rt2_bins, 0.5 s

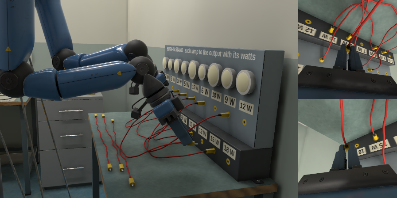R 482 -305 104, 53 -25 -81, 43 90 0, 11. L 506 -46 149, 54 21 -81, -36 93 0, 11. Base. Camera 186 -963 361, 27 94 -20, 96 -27 3

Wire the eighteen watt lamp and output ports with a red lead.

0 160 114 96 128 128 194 255 162 50 135 128 128 68 255 128 128 128
